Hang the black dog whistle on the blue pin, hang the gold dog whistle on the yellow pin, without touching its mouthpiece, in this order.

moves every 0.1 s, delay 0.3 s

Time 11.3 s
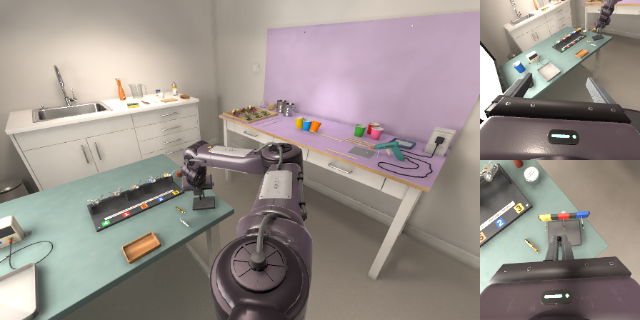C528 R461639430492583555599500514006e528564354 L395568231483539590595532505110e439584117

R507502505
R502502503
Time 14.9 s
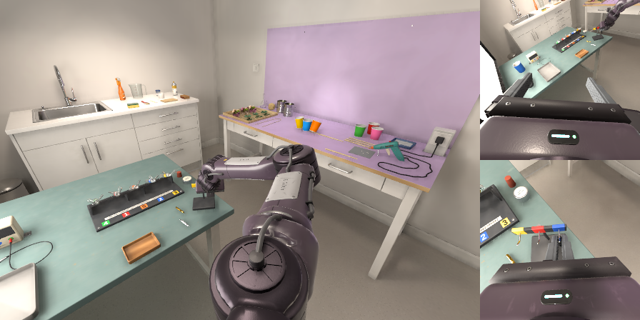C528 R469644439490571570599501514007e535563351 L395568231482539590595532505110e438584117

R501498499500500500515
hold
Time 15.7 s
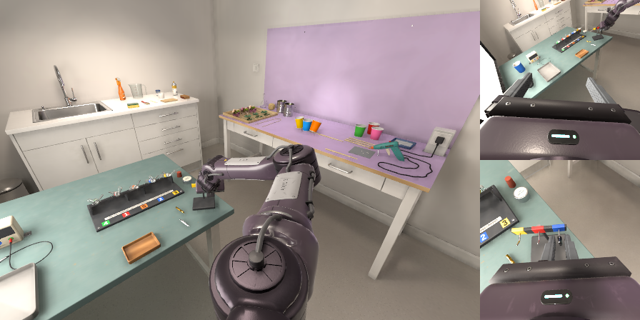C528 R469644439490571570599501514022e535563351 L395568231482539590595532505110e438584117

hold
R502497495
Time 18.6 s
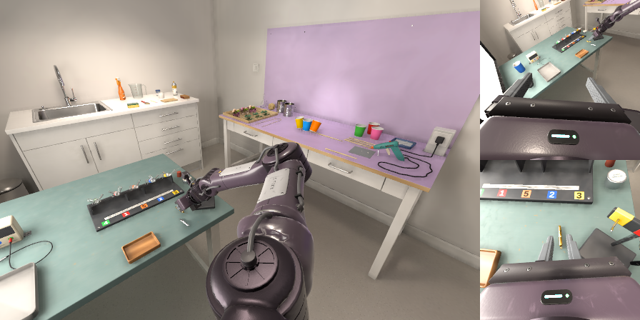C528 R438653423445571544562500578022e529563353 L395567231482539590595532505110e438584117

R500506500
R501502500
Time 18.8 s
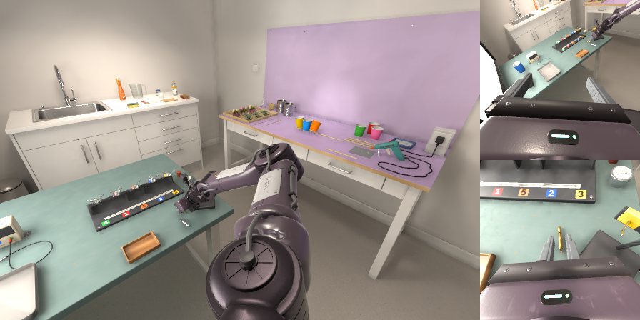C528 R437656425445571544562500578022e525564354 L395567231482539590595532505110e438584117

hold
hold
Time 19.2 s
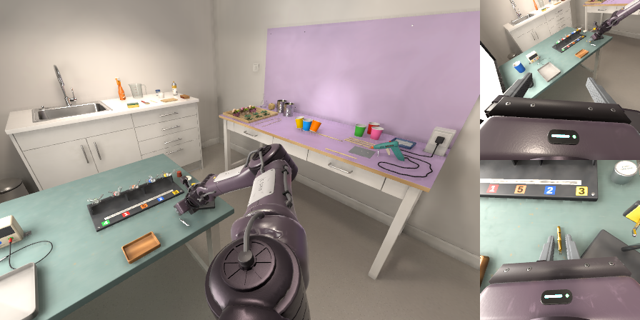C528 R436659426445571544562500578022e522565355 L395567231482539590595532505110e438584117

hold
R501499499
hold
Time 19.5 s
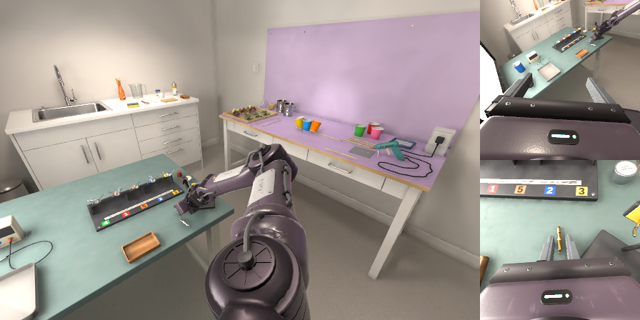C528 R436659426445571544562500578022e522565355 L395567231482539590595532505110e438584117

hold
R501498499
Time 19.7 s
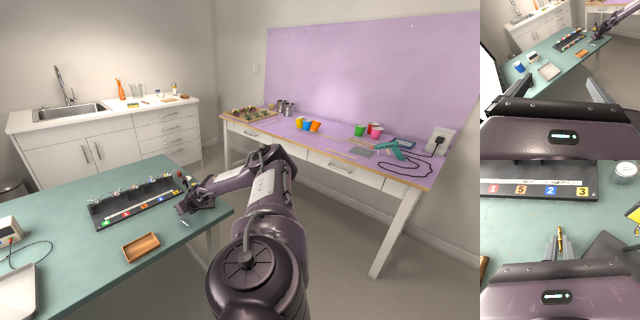C528 R436659426445571544562499578008e521565355 L395567231482539590595532505110e438584117

R501495499
R501490499
R500484499
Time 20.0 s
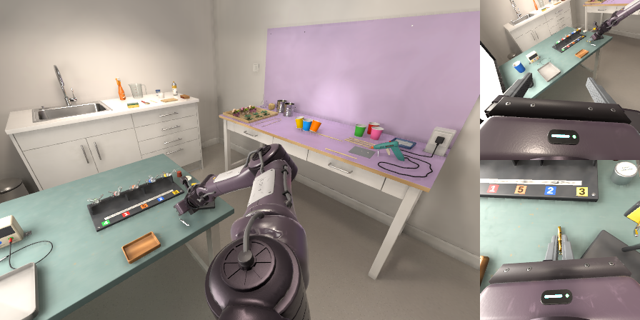C528 R436659426445571544562499578007e522565355 L395567231482539590595532505110e438584117

R501479499
R501482499
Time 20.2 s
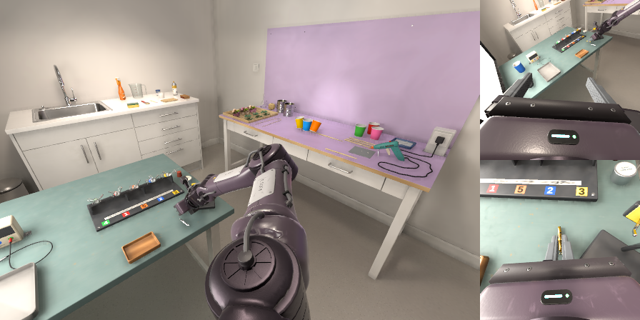C528 R436659426445571545562499578007e522565355 L395567231483539590595532505110e438584117

R501488499
R500493499
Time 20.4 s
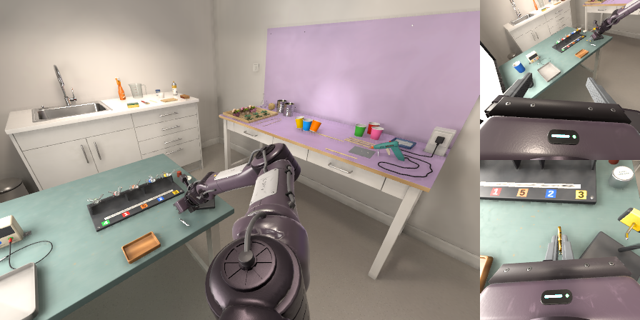C528 R436656425445571545562499578007e524564355 L395567231483539590595532505110e438584117

hold
hold
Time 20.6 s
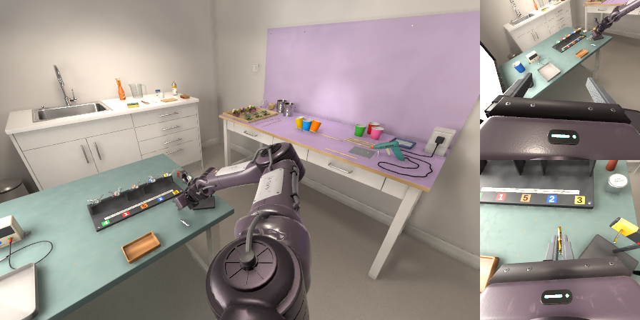C528 R436652425445571545563499578007e526564354 L395567231483539590595532505110e438584117

hold
hold
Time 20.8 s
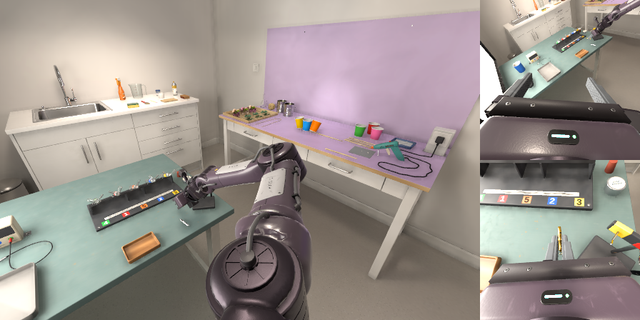C528 R436651425445571544562499578007e527563354 L395567231482539590595532505110e438584117

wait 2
R501498500498502502500
R502497500496505503500
R503495501492509505500
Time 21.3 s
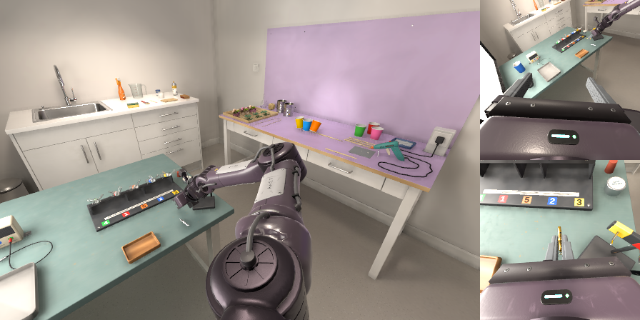C528 R436651425445571544562499578007e527563354 L395567231482539590595532505110e438584117

R504493501489513507500
R506491501485517509500e504504499 Le499499501
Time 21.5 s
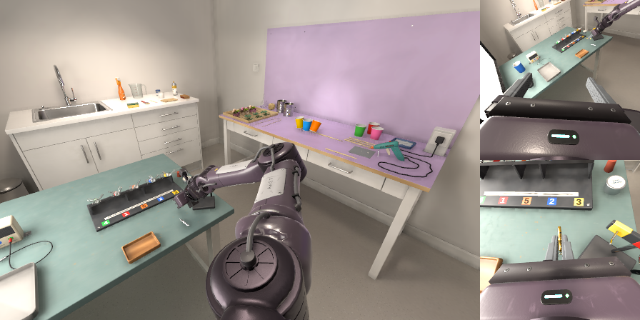C528 R436650426445571544564502577007e527563354 L395567231482539590595532505110e438584117

R506491501483520511500
R507491501482522511500
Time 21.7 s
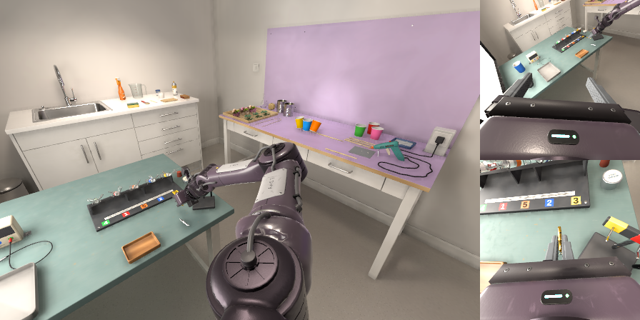C528 R437649426445571544570510571007e527563354 L395567231482539590595532505110e438584117

R509492501482522510500
R509492500482522511500
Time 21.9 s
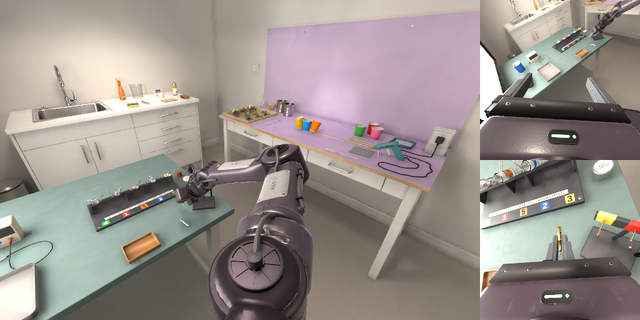C528 R438648427446572543578524558007e529564353 L395567231482539590595532505110e439584117

R509493499482522511500
R510493498482523510500
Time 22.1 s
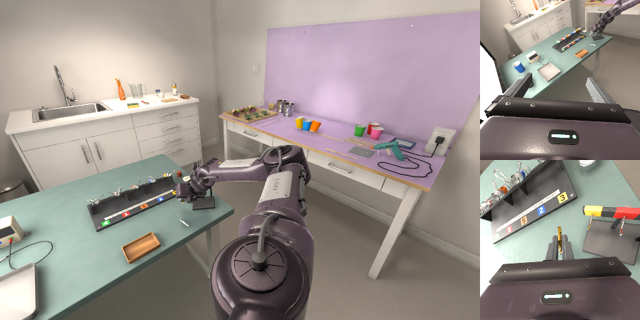C528 R440646427447574542584538540007e530564353 L395568231482539590595532505110e439584117

R511493498482523510500
R510494497483523510500
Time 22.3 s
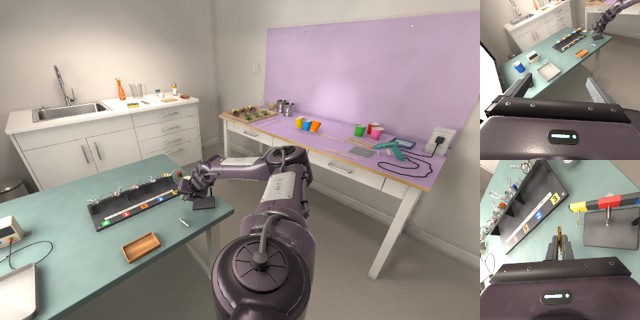C528 R442645427448575540585549520007e531565353 L395568231482539590595532505110e439584117

R510495497483523510500e504506499
R510495497483523510500
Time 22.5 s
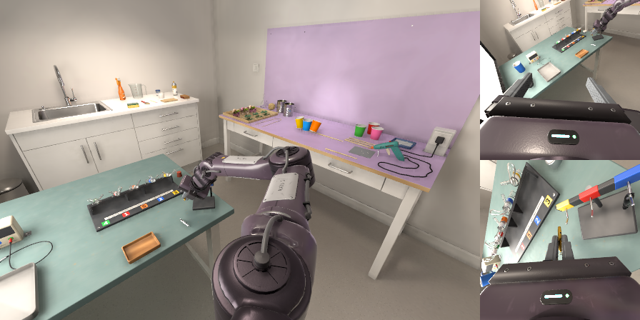C528 R444644427449577539582557497007e532565352 L395568231482539590595532505110e439584117

R510495497483523509500
R510496496483524509500
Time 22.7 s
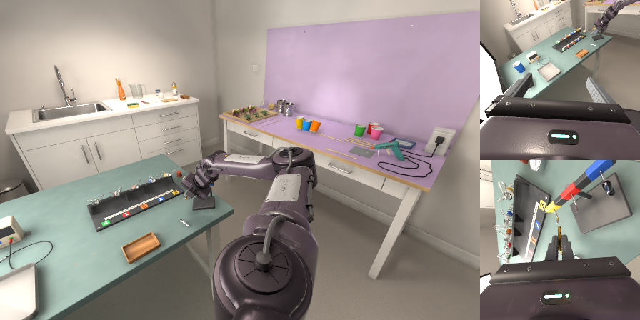C528 R446643426449578538575561475007e534565352 L395568231482539590595532505110e438584117

R509496496483524509500
R508496496483524509500
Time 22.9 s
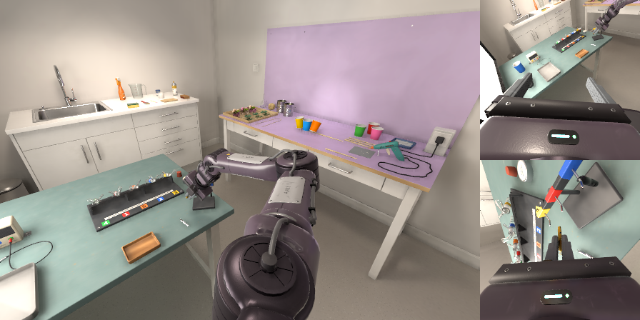C528 R448642426450579536564562455007e535567351 L395568231483539590595532505110e438584117

R508496497483524509500
R507496497484524508500e501508498
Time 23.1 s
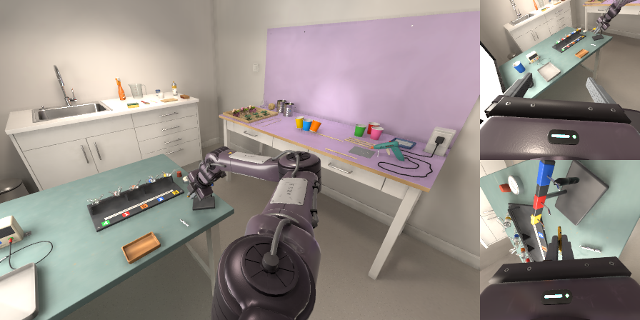C528 R450641425451580535550559436007e537567350 L395568231483539590595532505110e438584117

R506497497484525508500e500507499
R505497497484525508500
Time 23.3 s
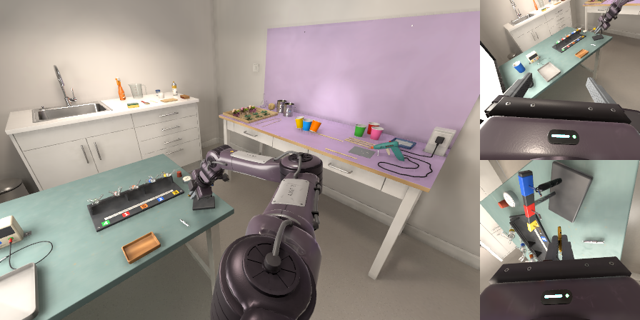C528 R451641425452581534533552421007e537568350 L395568231483539590595532505110e438584117

R505498497484525508500
R503496498484525508500
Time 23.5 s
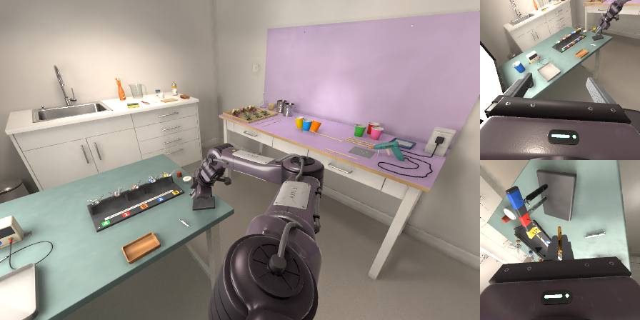C528 R453640424453582533514543411007e538570350 L395568231483539590595532505110e438584117

R503497498484525507500
R501497498485525507500
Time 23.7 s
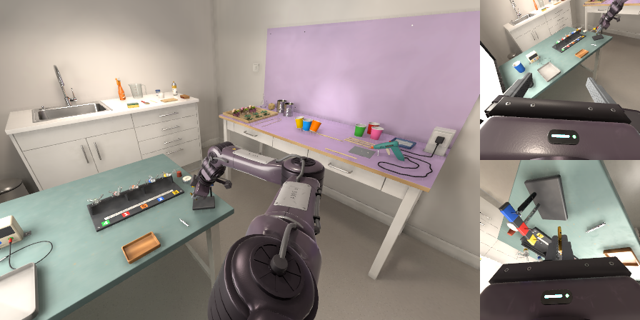C528 R454640424454583531493532405007e538570349 L395567231482539590595532505110e438584117

R501498499485525507500
R500499500485526507500e491505503
